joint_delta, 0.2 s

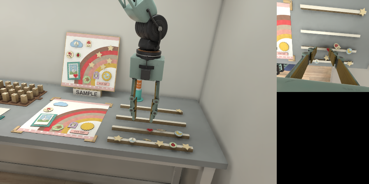R joints 57 43 96 -1 40 -52, 467 -694 85, -1 -1 -100, -8 -100 1, 57. Torso joints 121. Camera -198 -687 464, 92 3 -39, 6 -99 8

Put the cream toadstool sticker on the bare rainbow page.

R509528438492521503500
